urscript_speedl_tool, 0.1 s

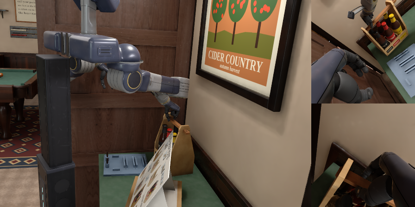R 123 515 1526, -2 99 15, 94 -3 34, 5, tips 16 34 124, 15 64 125, 6 45 62, -10 43 56, -22 42 51. L -259 346 1562, 0 100 -1, -99 0 -11, 31, tips 15 -24 125, 24 -70 125, 7 -70 125, -10 -40 66, -22 -39 59. Base. Camera 788, 2 27 96, 100 -6 0

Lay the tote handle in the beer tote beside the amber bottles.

speedl(in_tool([0.040, 0.000, 0.002, 0.00, 0.00, 0.00]), a=5) # right
rq_move(255) # right
set_thumb([0.000, 0.000, 0.000]) # right
set_index([0.000, 0.000, 0.000]) # right
set_middle([0.000, 0.000, 0.000]) # right
set_ring([0.000, 0.000, 0.000]) # right
set_little([0.000, 0.000, 0.000]) # right
speedl(in_tool([0.000, 0.000, 0.000, 0.00, 0.00, 0.00]), a=5) # left
rq_move(173) # left
set_thumb([0.000, 0.000, 0.000]) # left
set_index([0.000, 0.000, 0.000]) # left
set_middle([0.000, 0.000, 0.000]) # left
set_ring([0.000, 0.000, 0.000]) # left
set_little([0.000, 0.000, 0.000]) # left
set_base([0.000, 0.000, 0.00])
